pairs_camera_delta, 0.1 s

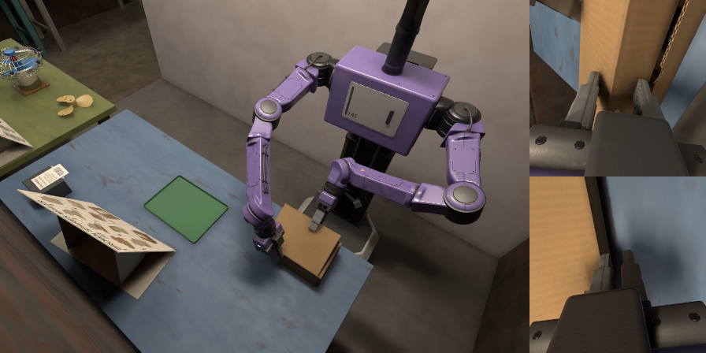R 40 261 1005, 28 77 57, -57 61 -54, 13. L 172 166 1035, -41 89 20, 41 -2 91, 42. Base. Camera 1017, 2 -64 -77

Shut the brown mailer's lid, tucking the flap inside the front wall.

R: position x=+1 y=+1 z=+1 rotation rx=+0.2 ry=+0.0 rz=-0.2 grip=+1 | L: position x=+1 y=+2 z=+4 rotation rx=+5.9 ry=+3.2 rz=-3.1 grip=+8 | base forward=+0 left=+0 turn_left=+0.0
